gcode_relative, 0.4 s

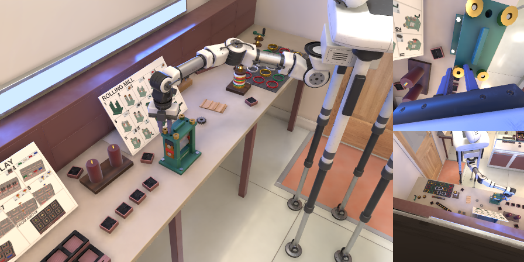R 800 357 201, -1 0 -100, -100 -6 1, 24. Base. Camera 440 1343 1110, 17 -73 -66, -97 -23 0

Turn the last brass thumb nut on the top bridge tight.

G91 G1 X0.9 Y0.1 Z0.0 A0.3 B-0.3 C-2.7 S38.9
